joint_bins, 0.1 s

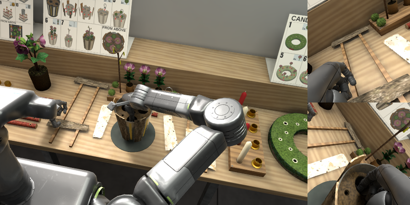R joints 115 40 -124 111 71 -39 51, 487 -108 994, 0 0 -100, 85 52 0, 26, tips 15 18 124, 15 75 126, 6 43 74, -10 40 66, -21 39 60. L joints 49 54 -60 118 40 -66 65, 466 186 907, 1 -21 -98, -100 -2 0, 30, tips 16 -16 107, 16 -79 108, 6 -43 74, -10 -40 66, -21 -39 59. Torso joints 326. Base. Camera -176 -280 1796, 68 8 -73, 17 -98 6

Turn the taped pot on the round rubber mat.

128 128 128 128 128 128 128 47 128 132 128 128 123 128 128 128 128 128 128 128 128 128 128 128 128 128 128 128 128 128 80 128 128 128 128 128 128 128 128 128 128 128 128 128 128 128 128 128 128 128
